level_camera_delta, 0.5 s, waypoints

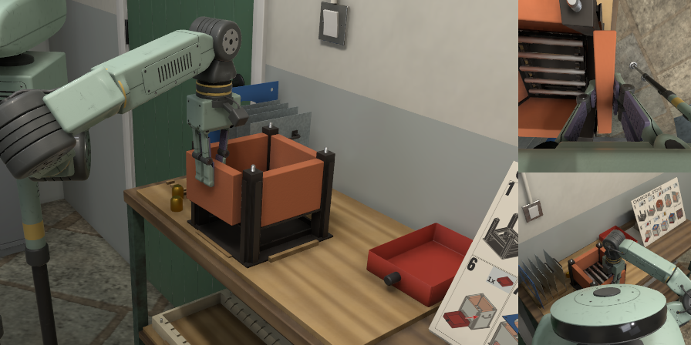R -70 434 1021, -1 100 0, -76 -1 -65, 22. Base. Camera 600, 1 39 92, 100 -4 0

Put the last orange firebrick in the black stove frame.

R509499507500507499479 B500500500
